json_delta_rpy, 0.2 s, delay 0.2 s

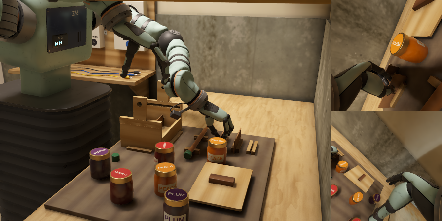R 508 -258 1094, 0 0 -100, 100 0 0, 81, tips 13 -10 103, 20 89 104, 5 90 105. L 595 48 856, 10 35 -93, -99 -4 -12, 8, tips 13 -29 104, 20 -49 106, 5 -49 105. Base. Camera 858 -893 1272, -40 85 -33, 90 43 0

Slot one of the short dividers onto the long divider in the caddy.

{"left": {"position": {"x": -0.3, "y": 0.2, "z": -0.4}, "grip": 0.00, "thumb": {"thumb_x": 0.6, "thumb_y": -5.0, "thumb_z": -0.9}, "index": {"index_x": -0.3, "index_y": 2.3, "index_z": -0.7}, "middle": {"middle_x": 0.0, "middle_y": 2.3, "middle_z": -0.8}}}
